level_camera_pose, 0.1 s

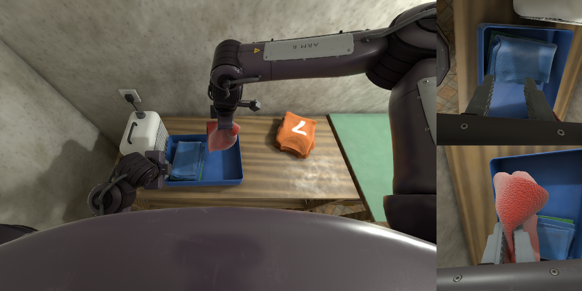R 20 486 372, -1 97 24, 3 24 -97, 11. L -191 549 216, -1 93 38, -2 -38 93, 38. Base. Head 0 60. Camera 760, 0 87 50, 100 0 0
R505622343499597524503524403011 L452637304499593538498462593038 B500500500 E500500

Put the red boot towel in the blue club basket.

R505622343499597524502524403007
